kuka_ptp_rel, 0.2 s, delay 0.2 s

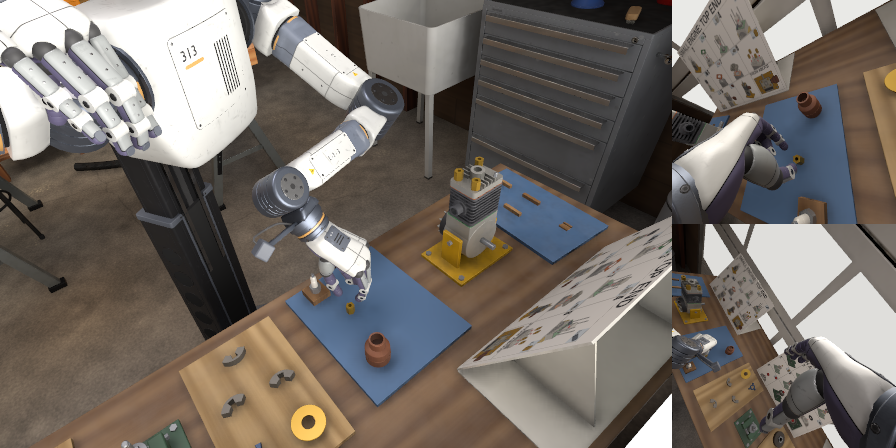R joints 51 117 2 129 -59 86 -145, 292 -344 495, 0 0 -100, 100 0 0, 96, tips 15 -12 123, 21 106 124, 4 106 125, -13 107 122, -28 104 102. L joints 58 -4 -91 97 21 -101 96, 420 -146 61, 0 1 -100, -100 -2 0, 13, tips 15 -27 124, 15 -67 126, 6 -43 74, -10 -40 66, -22 -40 59. Torso joints 801. Base. Camera 659 -577 668, -37 65 -67, 91 41 -10

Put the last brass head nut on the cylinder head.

R: PTP_REL {A1 -0.21, A2 0.08, A3 0.20, A4 0.04, A5 0.05, A6 -0.08, A7 0.08}
L: PTP_REL {A1 -1.37, A2 0.07, A3 -0.92, A4 -1.43, A5 -1.67, A6 1.58, A7 0.88}
L: GRIP(6.8)
L: SET_thumb({thumb_x 0.2, thumb_y -3.1, thumb_z -0.5})
L: SET_index({index_x 0.1, index_y 3.3, index_z -0.5})
